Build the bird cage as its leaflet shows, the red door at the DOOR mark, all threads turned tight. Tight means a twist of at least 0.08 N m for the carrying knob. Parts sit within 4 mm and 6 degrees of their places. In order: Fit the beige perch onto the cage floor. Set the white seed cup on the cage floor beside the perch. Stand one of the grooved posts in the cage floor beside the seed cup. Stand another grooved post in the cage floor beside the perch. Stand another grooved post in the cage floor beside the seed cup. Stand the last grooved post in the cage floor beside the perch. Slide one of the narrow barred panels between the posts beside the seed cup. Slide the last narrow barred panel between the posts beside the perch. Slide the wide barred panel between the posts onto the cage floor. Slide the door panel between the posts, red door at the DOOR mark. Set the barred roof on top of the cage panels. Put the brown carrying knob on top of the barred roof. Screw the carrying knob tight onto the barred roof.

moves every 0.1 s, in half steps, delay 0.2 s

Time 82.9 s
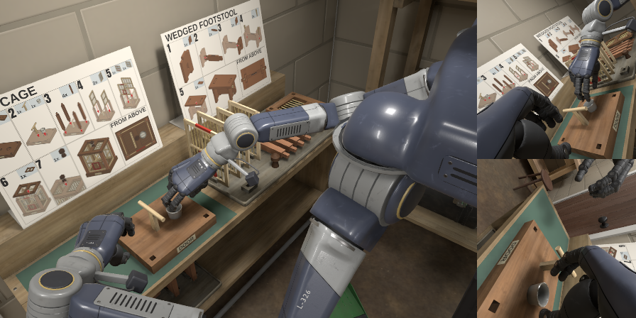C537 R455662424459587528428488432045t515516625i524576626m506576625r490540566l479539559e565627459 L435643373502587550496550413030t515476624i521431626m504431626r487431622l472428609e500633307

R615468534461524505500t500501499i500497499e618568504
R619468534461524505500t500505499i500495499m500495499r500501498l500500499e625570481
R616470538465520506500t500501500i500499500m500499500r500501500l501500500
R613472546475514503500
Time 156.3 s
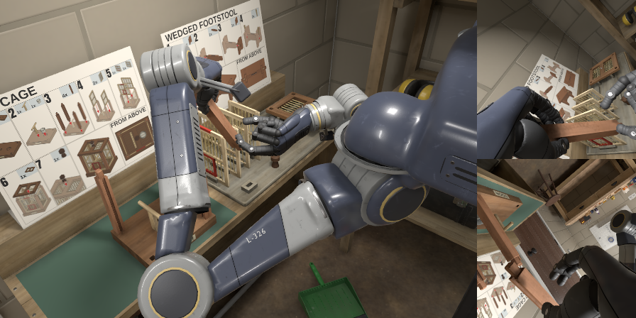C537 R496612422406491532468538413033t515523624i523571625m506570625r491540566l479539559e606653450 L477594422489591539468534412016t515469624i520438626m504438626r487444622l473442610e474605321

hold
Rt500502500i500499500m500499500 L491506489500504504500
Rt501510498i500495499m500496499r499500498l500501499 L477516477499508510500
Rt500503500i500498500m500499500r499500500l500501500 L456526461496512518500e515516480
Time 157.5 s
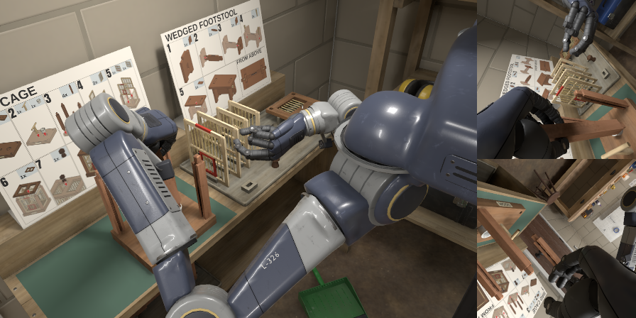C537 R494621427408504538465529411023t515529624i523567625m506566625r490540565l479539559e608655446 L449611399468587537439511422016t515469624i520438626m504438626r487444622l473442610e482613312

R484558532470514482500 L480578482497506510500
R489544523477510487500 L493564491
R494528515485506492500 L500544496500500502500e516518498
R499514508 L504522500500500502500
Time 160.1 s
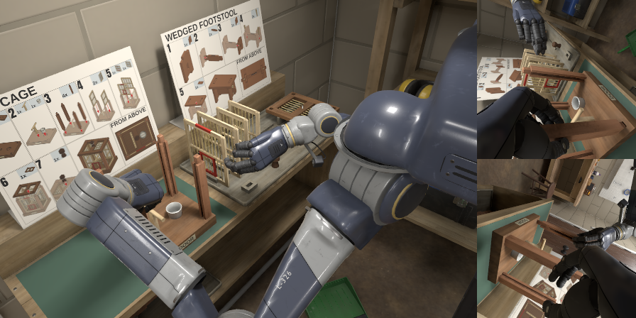C537 R488642437417534544455506411026t515526624i523567626m506567625r490540566l479539560e609655444 L439638390460584538431500428016t515469624i520438626m504438626r487444622l473442610e491625310

L502510498
L502510498
L502508500
L504508500
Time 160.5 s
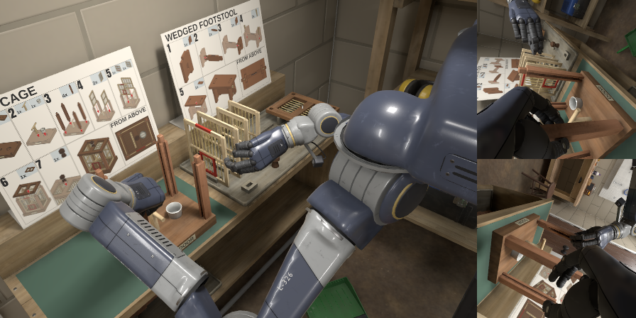C537 R488642437417534544455506411026t515526624i523567626m506567625r490540566l479539560e609655444 L439641390460584538431500428016t515469624i520438626m504438626r487444622l473442610e492626310

L504506500
hold
hold
R515498510495504495500t500504500i500496500m500496500 Lt501485495i500508497m500506497
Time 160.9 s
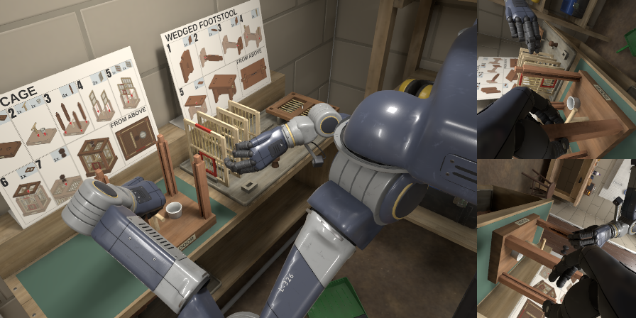C537 R488642437417534544455506411026t515526624i523567626m506567625r490540566l479539560e609655444 L439643390460584538431500428016t515469624i520438626m504438626r487444622l473442610e493628310

R529498524489510491500t500506499i500496499m500497499 Lt500495499i500502499m500502499
R546496540484516484500t500503500i500496500m500497500 Lt500501500i500499500m500499500r500499500l500499500
R558496551477520477500t500506499i500496499m500497499 Lt500502500i500498500m500498500r500497500l500497500
R571496565471524472500t501511497i499494498m500495498r500500497l500501498 Lt500503500i500497500m500497500r500496500l500496500
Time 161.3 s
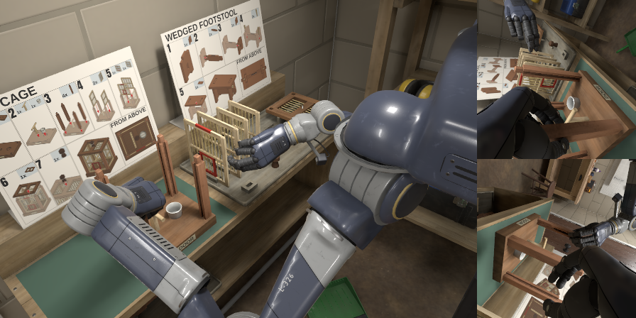C537 R491642439420538546452505412021t515529624i523565626m506564625r490540566l479539560e610656443 L439643390460584538431500428017t515470624i520437625m503437625r487444622l473442610e493628310

R580496574467526470500t500501500i500499500m500499500r500501500l500501500 L504498500t500504500i500496500m500495500r500494500l500494500
R581496578465528470500t500496501i501503501m500502501r500500501 L509486495t500507500i500493500m500493500r500490500l499487500
R581498580466528468500t499493502l500500501 L518468486t500505500l500489500
R578504586469526470500 L527450479i501497500m501497500r500491500l500492499e501484478
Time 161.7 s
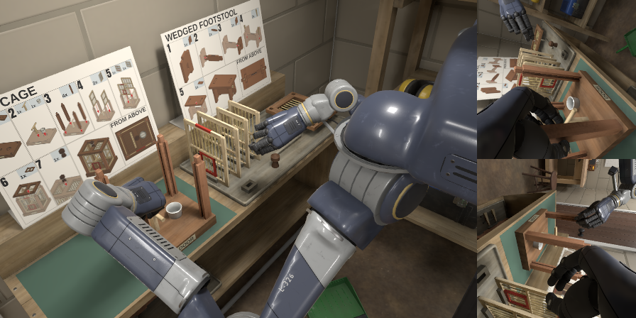C537 R506642453438562547438498421008t516537622i523559624m506560624r490540564l479539558e612656443 L439643390460584538431500428024t515473624i520434625m503434626r487440622l473438610e493628310

R572510589473522475500 L531440474
R565516594478518479500 L527446477
R559524598484514484500 L520460484l500499500
R549532600487510488500 L511480491
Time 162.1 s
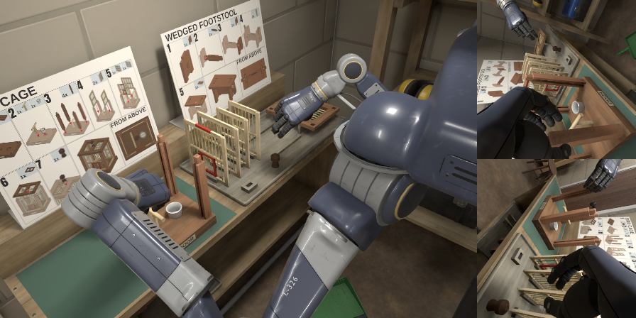C537 R524644471461583539424495436018t515530624i524563625m506563625r490540566l478539559e612654450 L444634386460584538431500428034t515478624i521429626m504429626r487429622l472427609e493625306

R541536599493506491500
R534536591496504496500
R525534577
R517526556
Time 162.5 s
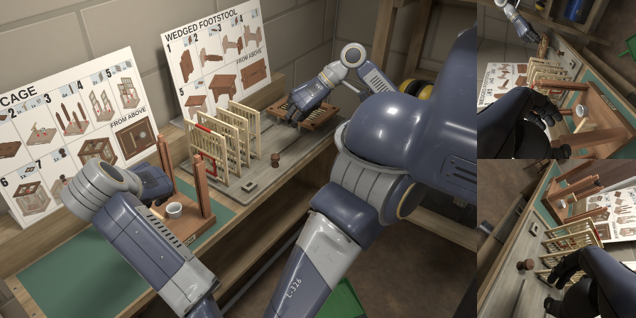C537 R535651492473590533419497442018t515530624i524563625m506563625r490540566l478539559e615651456 L446629384460584538431500428035t515478624i521429626m504429626r487428622l472426609e493624305

R514516538e509490513
R508508517
hold
hold
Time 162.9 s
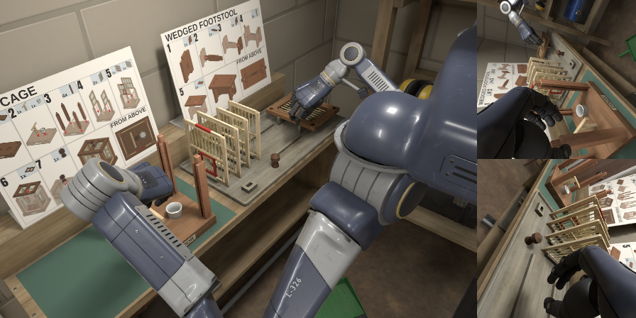C537 R539657506473591533418496443018t515530624i524563625m506563625r490540566l478539559e617649459 L446629384460584538431500428035t515478624i521429626m504429626r487428622l472426609e494623305

hold
L502498500
hold
hold
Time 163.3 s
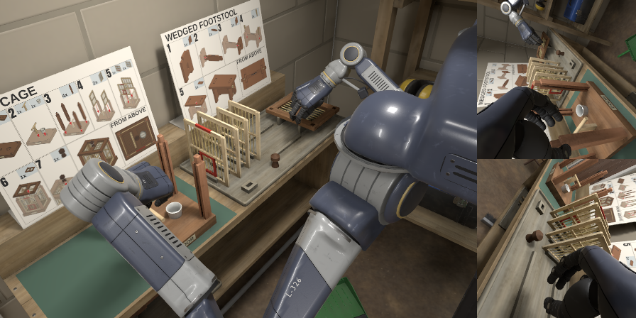C537 R539657506473591533418497443018t515530624i524563625m506563625r490540566l478539559e617649459 L446629384460584538431500428035t515478624i521429626m504429626r487428622l472426609e494623305

R500500498
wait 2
R502498500
hold
R502490500e500492502 L502490498e498490500
R502478498e500478502 L502478498e498476500
